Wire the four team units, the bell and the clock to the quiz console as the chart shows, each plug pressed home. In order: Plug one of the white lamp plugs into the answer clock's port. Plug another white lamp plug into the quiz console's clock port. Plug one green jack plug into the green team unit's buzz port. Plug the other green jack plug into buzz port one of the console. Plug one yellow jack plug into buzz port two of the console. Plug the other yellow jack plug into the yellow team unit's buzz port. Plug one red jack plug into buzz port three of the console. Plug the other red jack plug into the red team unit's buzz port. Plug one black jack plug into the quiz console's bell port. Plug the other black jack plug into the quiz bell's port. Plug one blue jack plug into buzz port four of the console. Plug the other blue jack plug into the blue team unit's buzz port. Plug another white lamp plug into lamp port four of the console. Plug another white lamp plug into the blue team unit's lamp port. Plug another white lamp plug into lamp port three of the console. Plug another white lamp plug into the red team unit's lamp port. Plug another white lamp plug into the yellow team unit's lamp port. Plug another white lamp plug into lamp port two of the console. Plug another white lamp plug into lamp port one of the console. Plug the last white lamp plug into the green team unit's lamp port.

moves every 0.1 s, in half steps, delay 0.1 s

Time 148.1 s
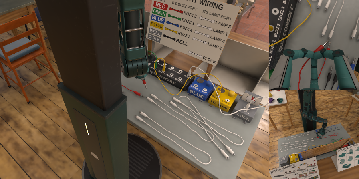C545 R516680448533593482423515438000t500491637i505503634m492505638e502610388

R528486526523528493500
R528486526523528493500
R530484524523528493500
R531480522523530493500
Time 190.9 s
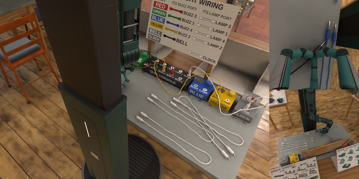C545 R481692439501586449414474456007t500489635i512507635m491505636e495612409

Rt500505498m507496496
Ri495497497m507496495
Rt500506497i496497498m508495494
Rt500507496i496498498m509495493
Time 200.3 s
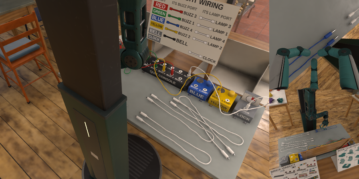C545 R468684429535590475478483404023t500480637i517510637m483510637e504612404

R507500447478492489500
R504500471
R503502490
hold
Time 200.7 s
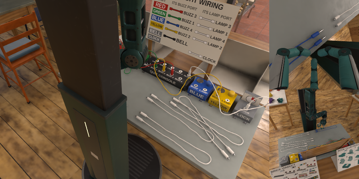C545 R469684421541586469480475405023t500480637i517510637m483510637e503612405

hold
R498502502
hold
hold
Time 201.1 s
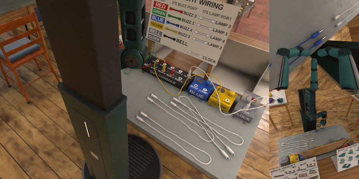C545 R469685421541586468480475405023t500480637i517510637m483510637e503612405

hold
R518522487
R535542475
R537546473
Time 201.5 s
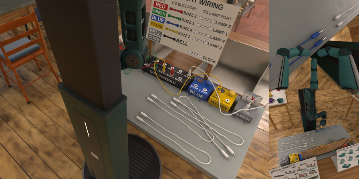C545 R473689419541586468480474405023t500480637i517510637m483510637e506612405

R524536483
R513526490
R505518495
R502512498
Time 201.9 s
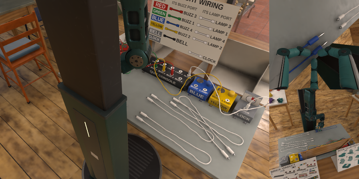C545 R476695416541586468480475405023t500480637i517510637m483510637e507612405

hold
hold
hold
R502504498t500505501i496497500m505497500
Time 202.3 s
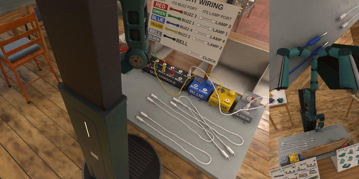C545 R476695416541586469480475405023t500481636i517510637m483510637e507612405

hold
Rt500505500i495497500
R501502496t500505500i499500500m505497500
Rt500504500m505497500
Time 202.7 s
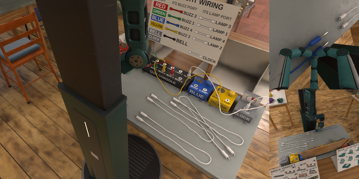C545 R476696416541586469480475405014t500485637i514508637m487507637e507612405

Rt500504500m505497500
Rt500505500m501500499
Rt500504497i495497497m506497495
Ri494497497
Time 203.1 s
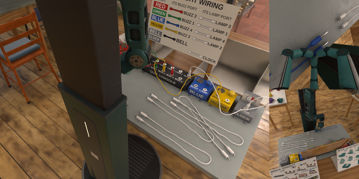C545 R476696416541586469480475405009t500489637i514508637m490506638e507612405

hold
Rm506496496
Rt500504497i496498498m507496495
R500496500
R500488500t500505496i495497498m508495494
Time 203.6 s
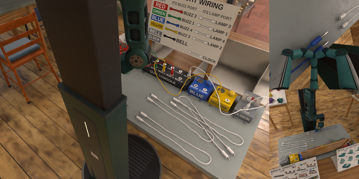C545 R476696416541586469480475405006t500489636i510506634m491505637e507612405

R500476500
R500468500t500506496i497498499m509495494
R502476500i497498499m510494493
Rt500507495i496498498
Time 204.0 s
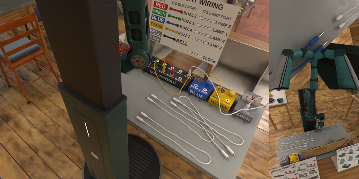C545 R476691416540586469480475405002t500489636i507504632m491505637e509611404

Rt500508495i495497497m511493491
R498500500
Rt500509494i494497496m513493490
hold
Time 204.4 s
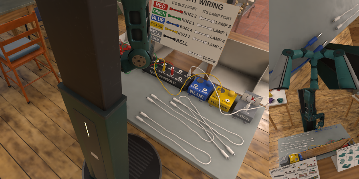C545 R476690416541586468480475405001t500490636i506503633m492505637e509611404

R504498501500502500500t500510493i493496495m514492489
R520490515508514497500t500511492i492496494m515491487
R538480529515526492500
R549476536519532489500t500512491i491495493m516490486
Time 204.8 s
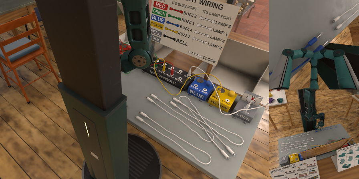C545 R478689417540586468476476406001t500490637i506503633m492505637e510611403

R551476535519532491500
R549478534519530491500t500513491i490494492m518490485
R551478531519530489500
R551480531521532489500t500514489i489493490m519489483
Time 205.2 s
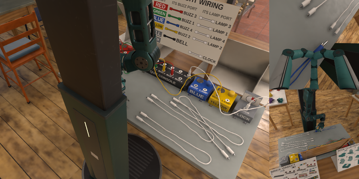C545 R488685424538588471454490412001t500490637i506503633m492505637e514610398

R551482529521532491500t500515488i488493489m520489481
R551486529521530491500
R551486529521530489500t500516487i487492488m521488480
R550486527521530489500
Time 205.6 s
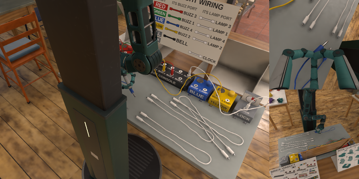C545 R499681431537589475435505424000t500490637i505503633m492505638e514609392

R550488527523530489500t500517487i486492487m522487479
R548488528522530487500t500517486i485491486m523487478
R546488528520530487500
R544488528520530487500t500518485i484491485m524486476
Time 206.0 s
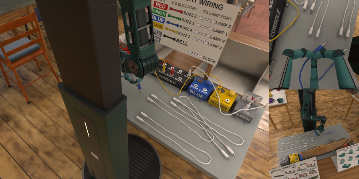C545 R509678437539590479421521443000t500491637i505503633m492505638e510609388

R544488526520528487500t500519484i483490483m524486475
R544486526523530489500m525486474
R544484526523530489500
R546482526523530489500
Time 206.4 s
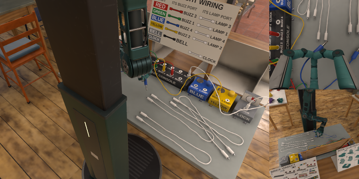C545 R518676442542590484413534465000t500491637i505503634m492505638e504610388

R548480524523528489500
R551478521523528489500
R553478519523528489500
R557476516525528490500
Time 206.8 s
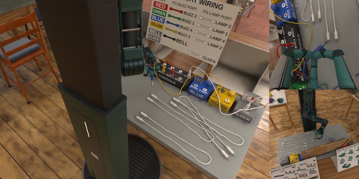C545 R529671448545589489411544491000t500491637i505503634m492505638e499610390

R558474514525528490500
R560474510525528489500
R562474508525528489500
R563474505527526490500
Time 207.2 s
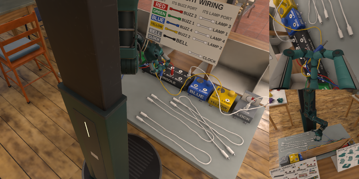C545 R541666451549587495415549517000t500491637i505503634m492505638e495611392

R561474506527524490500
R560476508529524490500
R556478510531524490500
R552480511531522492500
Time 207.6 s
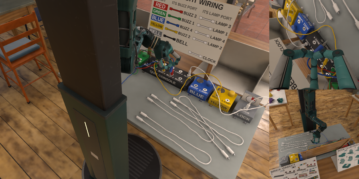C545 R554661452554584503423548542000t500491637i505503634m492505638e493611395

R550478511531520492500
R548478513531520492500
R544484512531520492500
R529508508525520490500
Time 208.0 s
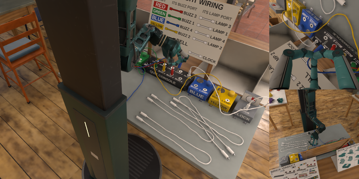C545 R565657455560579513434540563000t500491637i505503634m492505638e492612399

R514532500519520489500
R505546495514520488500
R505546495514518488500
R504536497509510493500
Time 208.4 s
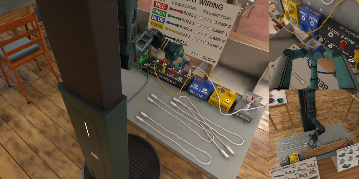C545 R570661456567572515446534577000t500491637i505503634m492505638e494612402

R500524498
R500512500
hold
R500502500
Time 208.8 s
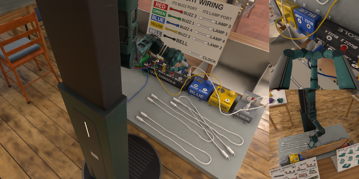C545 R570667455571569515451532581000t500491637i505503634m492505638e494612404

hold
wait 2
R500502500
R500506498
R498510498
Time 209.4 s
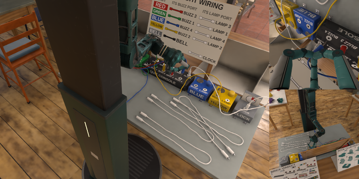C545 R570667455570569515451532581000t500491637i505503634m492505638e494612404

R498512498
R500512500
R500512500498500500500
R496510501
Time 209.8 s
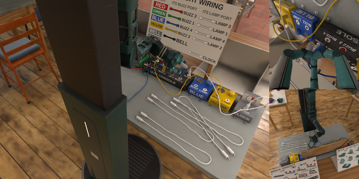C545 R570670455570569515451532581000t500491637i505503634m492505638e495612405

R492508499
R490506497
R489508495
R490508497
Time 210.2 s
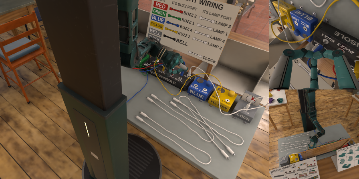C545 R569671455571569514451533581000t500491637i505503634m492505638e495612405

R490508497t500520483i482490481
R494508499
R498512498
R500516500
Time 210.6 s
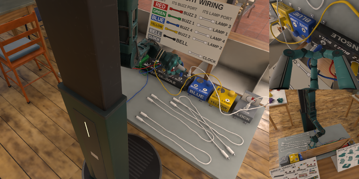C545 R567673454571569514451533581000t500491637i505503634m492505638e495612404

R500518500
R500516500
R498516498
R498520498
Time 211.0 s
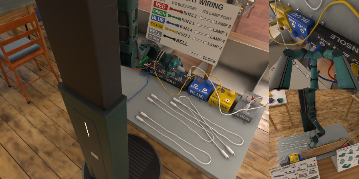C545 R567675455571569515451533581000t500491637i505503634m492505638e495612405

R497524496
R497526496
R498526498
R496522499
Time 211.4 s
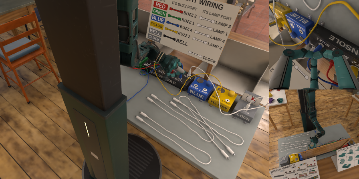C545 R567676455571569515451533581000t500491637i505503634m492505638e496612406

hold
R495514497
hold
hold
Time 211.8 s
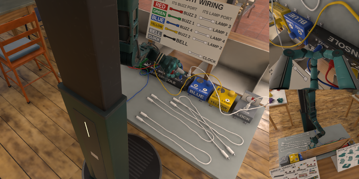C545 R567678455571568515452533581000t500491637i505503634m492505638e496612407

R498504500500500502500t500518484i484491483m524486475
R498496502500500500500t500510491i492496491m515492485
R498494502t500496498i505503499m500500495
R496490503t500490500i512507502m492505498
R484482500t500489501m490506499
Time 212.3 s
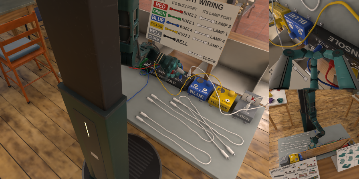C545 R567677455571569515451533581001t500490637i506503633m492505637e496612406

R471474494t500491500m489506501
R458462492t500497499m492505501
R450458491498498502500t500500499m494503501
R442468488491494511500m500500501
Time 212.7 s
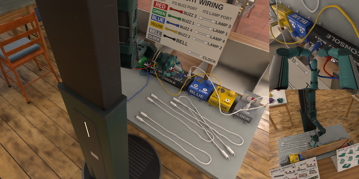C545 R562672454571568515452533581024t500479636i516509636m482511636e494612402

R437484484483490521500m503499500
R437498484478486527500
R441506484478486529500
R445512485478486529500
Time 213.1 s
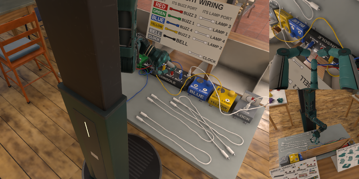C545 R549668451562578512442534574024t500480636i517510636m482511636e494611394

R448518487478486529500
R450524487478484529500
R451526485478486529500
R453524484478486529500
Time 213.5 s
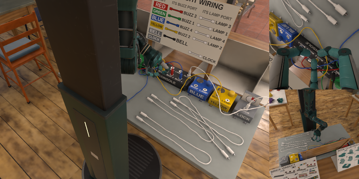C545 R537672448543590504428532562023t500480636i517510636m482510636e495611392

R451522485478484529500
R449520483480484529500
R449516479480484529500
R448514477480484529500
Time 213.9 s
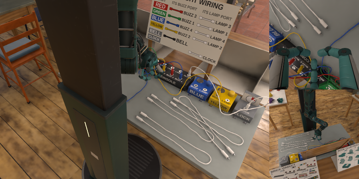C545 R526677444524597493416525549023t500480636i517510636m482510636e496611392

R448512477482484529500
R450512475482484531500
R452512472480484531500
R454514472482484531500
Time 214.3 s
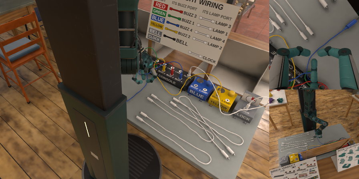C545 R515679439506598481407512536023t500480636i517510636m482510636e496611391

R454514472482484531500
R453514468482484531500
R453514466484484530500
R455512464486484532500
